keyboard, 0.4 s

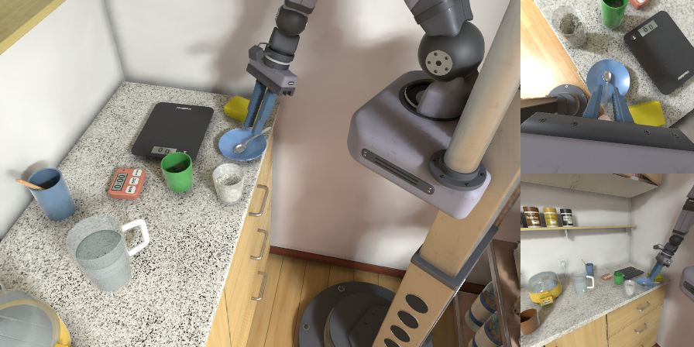R -17 702 838, -32 92 -23, -60 0 80, 24. Camera 764, 0 72 69, 100 0 0

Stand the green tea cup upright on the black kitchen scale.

> a55 r44 s46 k2 e7 j4 z43
